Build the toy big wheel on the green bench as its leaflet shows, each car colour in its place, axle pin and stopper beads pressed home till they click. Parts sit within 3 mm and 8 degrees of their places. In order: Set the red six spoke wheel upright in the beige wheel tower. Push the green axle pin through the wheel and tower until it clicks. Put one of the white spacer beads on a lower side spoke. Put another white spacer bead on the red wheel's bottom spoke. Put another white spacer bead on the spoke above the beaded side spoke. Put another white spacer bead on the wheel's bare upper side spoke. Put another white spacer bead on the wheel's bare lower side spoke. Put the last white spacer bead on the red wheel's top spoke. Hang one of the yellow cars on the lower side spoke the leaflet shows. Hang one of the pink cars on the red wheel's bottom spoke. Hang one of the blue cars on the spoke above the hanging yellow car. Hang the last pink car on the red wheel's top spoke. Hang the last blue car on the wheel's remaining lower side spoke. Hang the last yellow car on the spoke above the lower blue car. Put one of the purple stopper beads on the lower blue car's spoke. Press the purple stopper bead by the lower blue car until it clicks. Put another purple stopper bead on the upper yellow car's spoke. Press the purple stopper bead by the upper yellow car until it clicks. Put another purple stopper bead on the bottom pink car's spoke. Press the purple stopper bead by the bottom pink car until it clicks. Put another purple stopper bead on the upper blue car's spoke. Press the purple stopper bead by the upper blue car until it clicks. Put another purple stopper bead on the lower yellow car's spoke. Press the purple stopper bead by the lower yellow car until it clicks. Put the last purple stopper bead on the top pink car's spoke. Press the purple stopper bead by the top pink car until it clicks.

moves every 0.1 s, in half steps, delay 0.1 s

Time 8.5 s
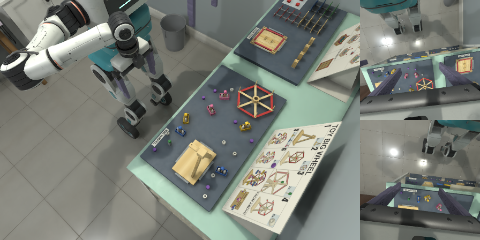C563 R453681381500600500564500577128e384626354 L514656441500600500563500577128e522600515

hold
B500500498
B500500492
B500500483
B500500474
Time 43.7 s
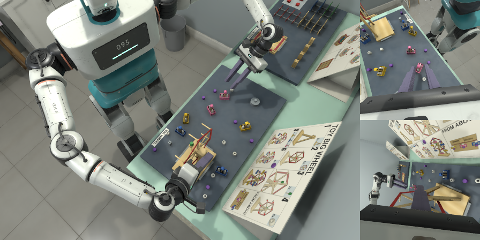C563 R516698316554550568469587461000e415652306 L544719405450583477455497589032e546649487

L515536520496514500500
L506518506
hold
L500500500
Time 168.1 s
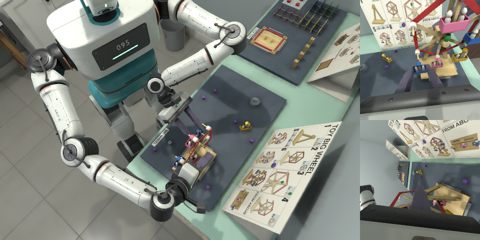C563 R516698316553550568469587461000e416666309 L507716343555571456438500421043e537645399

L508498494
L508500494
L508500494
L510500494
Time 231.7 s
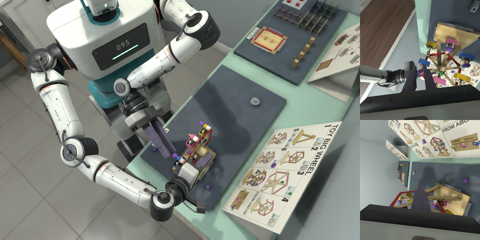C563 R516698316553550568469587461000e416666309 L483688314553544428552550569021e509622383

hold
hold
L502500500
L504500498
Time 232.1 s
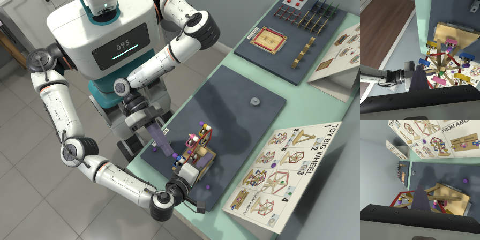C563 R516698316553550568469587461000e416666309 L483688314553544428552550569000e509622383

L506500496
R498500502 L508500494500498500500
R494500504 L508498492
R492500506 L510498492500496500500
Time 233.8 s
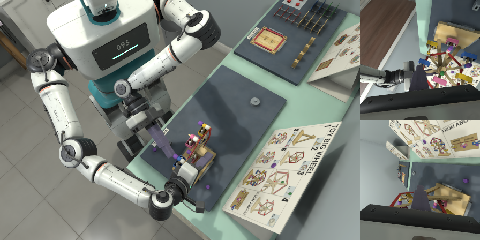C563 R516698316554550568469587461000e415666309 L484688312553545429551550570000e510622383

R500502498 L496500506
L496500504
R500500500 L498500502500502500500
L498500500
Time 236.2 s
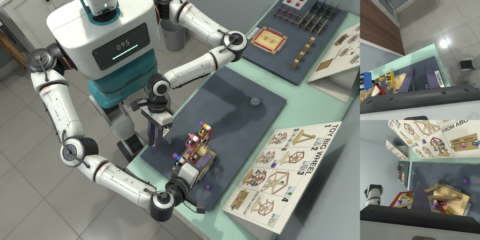C563 R516698316553550568469587461000e416666309 L463718331482586453432524569032e539658403

L485538517519482529500
L490528510513490518500
L496514504506496510500
hold
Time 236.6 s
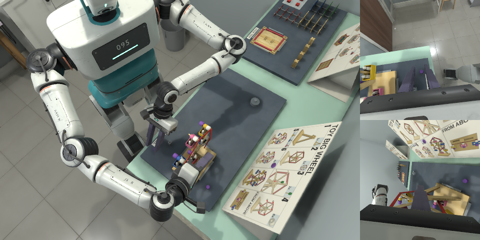C563 R516698316553550568469587461000e416666309 L460725334469587461421500562032e540667407

hold
L500500500
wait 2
L498518500
L498536500
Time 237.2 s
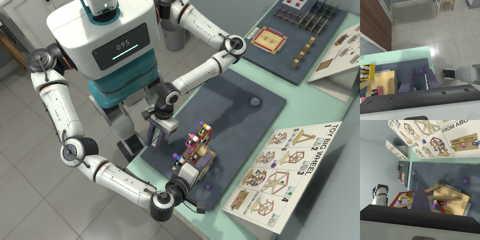C563 R516698316553550568469587461000e416666309 L460726334469587461422500562032e540668408

L498540500
L498538502
L500528500
L500518500
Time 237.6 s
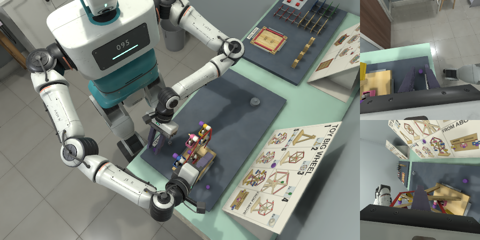C563 R516698316553550568469587461000e416666309 L460734334469587461422500562032e539672409

hold
hold
L500500500500500500468
hold
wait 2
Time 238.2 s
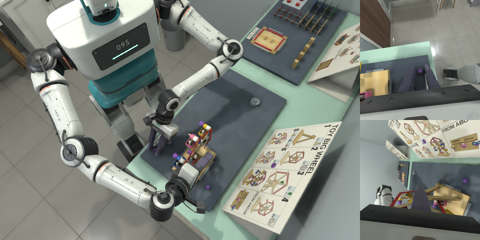C563 R516698316553550568469587461000e416666309 L460736334469587461422500562032e538673409

hold
hold
hold
hold
L502484500498500498500
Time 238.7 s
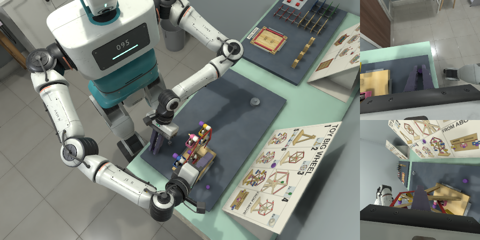C563 R516698316553550568469587461000e416666309 L460736334469587461422500562014e538673409

L506468498496504492500e506474492
L516460487485514476500e501458480
L523458475473524459500
L525462471470530449500
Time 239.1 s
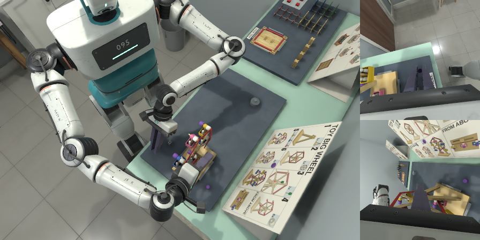C563 R516698316553550568469587461000e416666309 L462729332477586455427515567014e539668407

L525470475472530445500
L525474475476528443500
L523474475478526443500
L523474477482524441500
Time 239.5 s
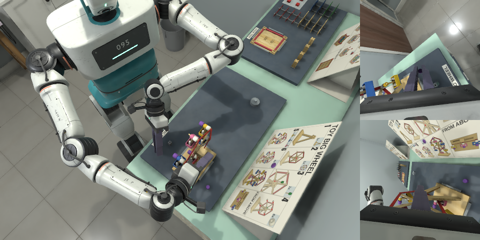C563 R516698316553550568469587461000e416666309 L467723327498582442454551573014e536659399

L525474479486522438500
L525474479490522438500
L525474477494520436500
L527474477496516434500
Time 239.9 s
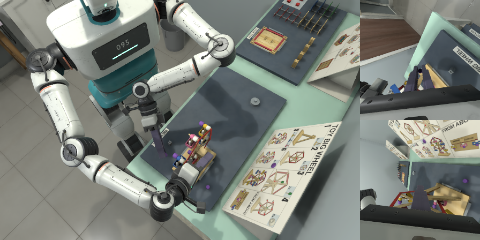C563 R516698316553550568469587461000e416666309 L473717322525568431503571571014e527649389

L527474477500514436500
L529474477502512440500
L529476475504508446500
L525482479505504460500
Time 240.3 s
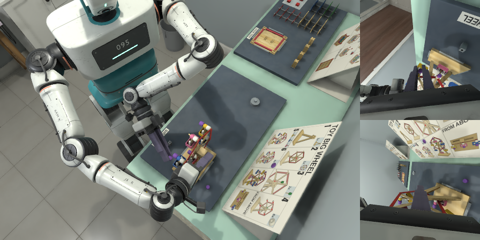C563 R516698316553550568469587461000e416666309 L480711316546550427543559568014e514641381

L520490485503502474500
L510496492
hold
L500500500500500500500
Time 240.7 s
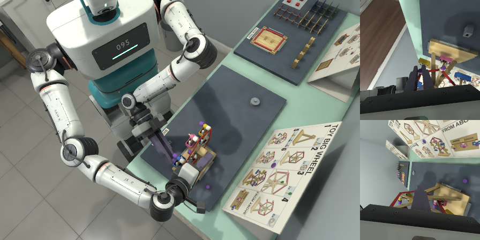C563 R516698316553550568469587461000e416666309 L483709314553544427553550568014e508638379

hold
hold
L504500498498498500500
L508500496498498498500
L508502494500498498500
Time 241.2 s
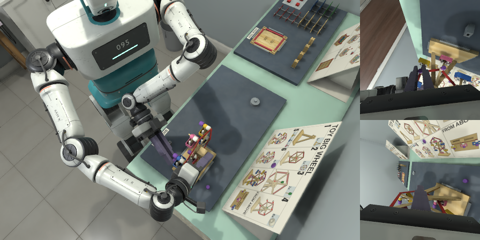C563 R516698316553550568469587461000e416666309 L484709313554543427553550568014e508638379

L506500494
L504500496
L506500496
L508500494
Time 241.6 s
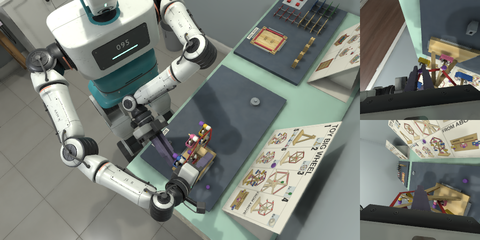C563 R516698316553550568469587461000e416666309 L485709312554543428553550569014e508638379

L508500494
R500500502 L510500494
R498500502 L506500496498498500500
hold
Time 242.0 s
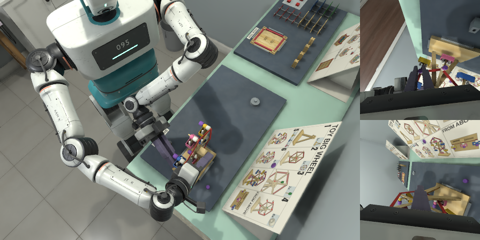C563 R516698316554550568469587461000e416666309 L486709311554543428553550569014e509638379

L506500498
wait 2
L502498502500500500500
R500500500 L498498504
hold
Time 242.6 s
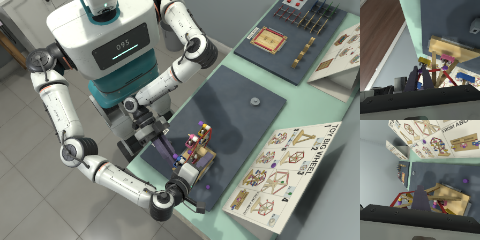C563 R516698316554550568469587461000e416666309 L486709311554542427553550569014e509638379

hold
hold
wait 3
L498500502
hold
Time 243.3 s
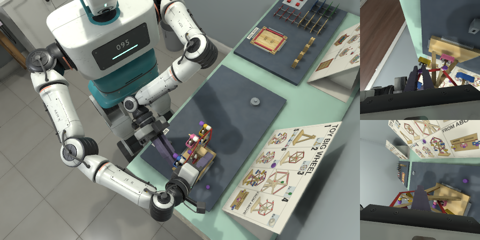C563 R516698316553550568469587461000e416666309 L486709311554542428552550569014e509638379

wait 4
L500500500500500500510
L500500500500500500507
hold
hold
hold
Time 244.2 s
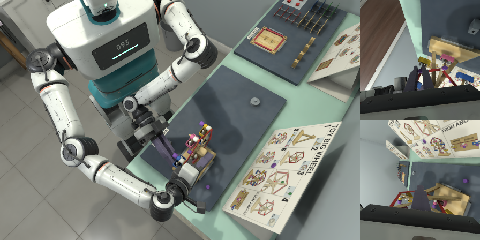C563 R516698316553550568469587461000e416666309 L486709312554542428552550569018e509638379

hold
L496500502
L490500508
L488500510
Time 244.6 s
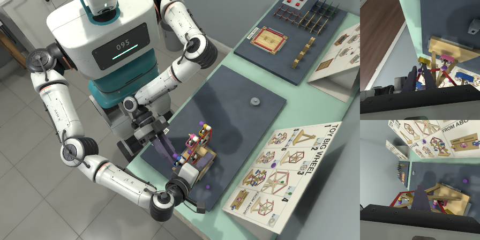C563 R516698316553550568469587461000e416666309 L486709312555542428552550569021e508638379

L488502508
L492502504
hold
hold
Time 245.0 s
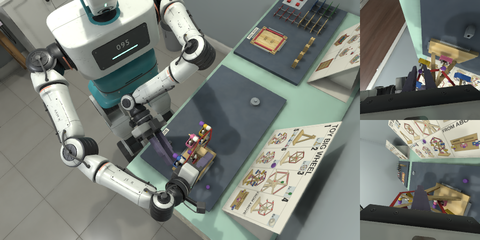C563 R516698316553550568469587461000e416666309 L483709313554542428552550569021e507639378

L500500500500500500479
hold
hold
hold
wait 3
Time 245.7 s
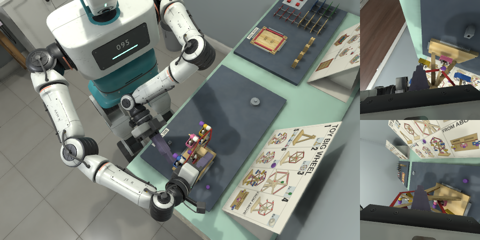C563 R516698316553550568469587461000e416666309 L483709313555542428552550569000e507639378

L502500498
L506502496
R498500502 L508502494
L508500492500498498500
R496500504 L512498490
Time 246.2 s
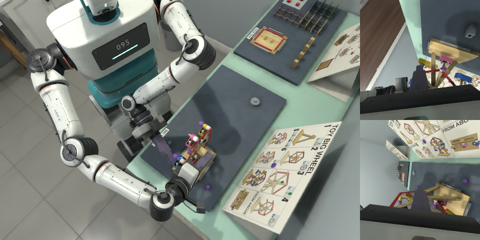C563 R516698316554550568469587461000e416666309 L484710313554542427553550569000e507639378

R494500506 L516498489
R492500506 L518498489
L520496489498496498500
R492502506 L522496489
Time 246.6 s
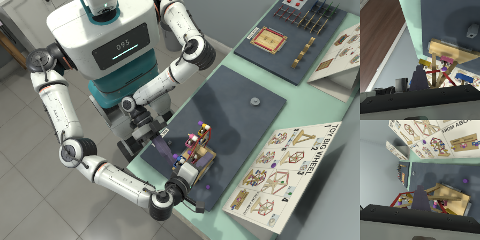C563 R516698316554550567469587461000e415666309 L484710312554543428553550569000e507639378

L522496489
hold
hold
L520496489
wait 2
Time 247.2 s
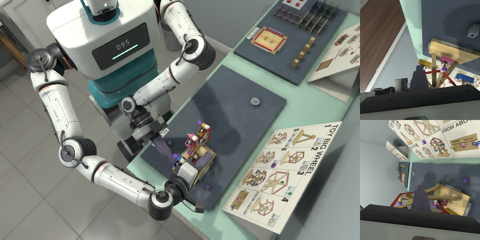C563 R516698316555550567469587461000e415666309 L484710312554543428552550569000e507639378

hold
R494502506 L516496495
R496502504 L512496498
R498502502 L508496500498498498500
R500502502 L504496504500500500500
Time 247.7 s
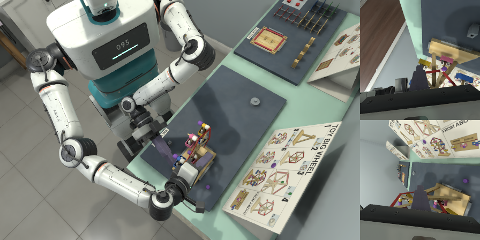C563 R516698316554550568469587461000e415666309 L484710312555542428552550569000e507639378

R500502500 L500498506
R500502500 L496500506500502500500
R500500500 L494500504
hold
